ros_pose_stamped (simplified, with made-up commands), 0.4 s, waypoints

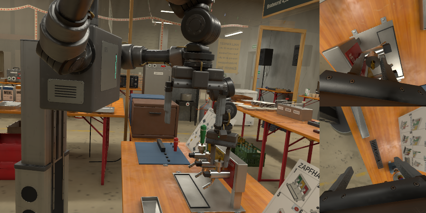R 437 -361 1169, 0 0 -100, 99 17 0, 110. L 567 29 936, 0 0 -100, -94 34 0, 42. Base. Camera 409 -988 1287, -8 99 -15, 99 9 7
right_pose: {position: {x: 0.4371, y: -0.3608, z: 1.1693}, orientation: {x: -0.644, y: -0.765, z: -0.001, w: 0.002}}
right_gripper: {position: 0.1100}
left_pose: {position: {x: 0.5672, y: 0.0292, z: 0.9362}, orientation: {x: -0.574, y: 0.819, z: 0.001, w: 0.000}}
left_gripper: {position: 0.0421}
base: {forward: 0.0000, left: 0.0000, turn_left: 0.000}

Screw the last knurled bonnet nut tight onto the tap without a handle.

right_pose: {position: {x: 0.4367, y: -0.3605, z: 1.1696}, orientation: {x: -0.644, y: -0.765, z: -0.001, w: 0.001}}
left_pose: {position: {x: 0.5675, y: 0.0293, z: 0.9366}, orientation: {x: -0.837, y: 0.547, z: 0.001, w: 0.000}}
base: {forward: 0.0000, left: 0.0002, turn_left: 0.000}
